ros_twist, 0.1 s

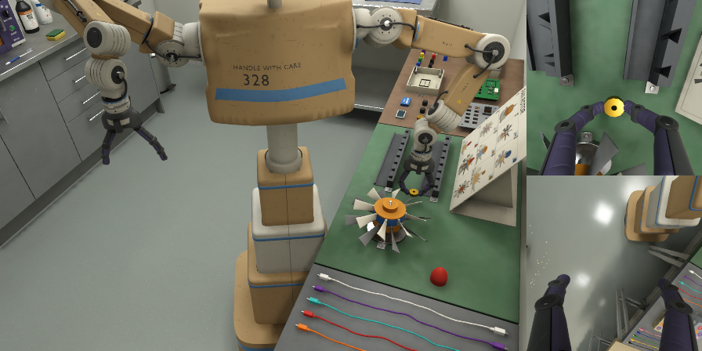R 272 -384 1167, 0 0 -100, 0 100 0, 126, tips 0 -74 146, 0 74 147. L 101 420 820, 0 0 -100, 31 95 0, 23, tips 0 20 145, 0 -19 146. Base. Camera 1166 -28 1809, -77 -3 -63, 2 100 -8

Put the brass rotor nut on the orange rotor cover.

right_twist: {linear: {x: 0.000, y: 0.000, z: 0.000}, angular: {x: 0.00, y: 0.00, z: 0.00}}
right_gripper: {position: 0.126}
right_thumb: {thumb_x: 0.000, thumb_y: 0.000, thumb_z: 0.000}
right_index: {index_x: 0.000, index_y: 0.000, index_z: 0.000}
left_twist: {linear: {x: 0.046, y: -0.018, z: 0.172}, angular: {x: -0.02, y: 0.04, z: 0.53}}
left_gripper: {position: 0.008}
left_thumb: {thumb_x: 0.000, thumb_y: 0.000, thumb_z: 0.000}
left_index: {index_x: 0.000, index_y: 0.000, index_z: 0.000}
cmd_vel: {linear: {x: 0.000, y: 0.000}, angular: {z: 0.00}}
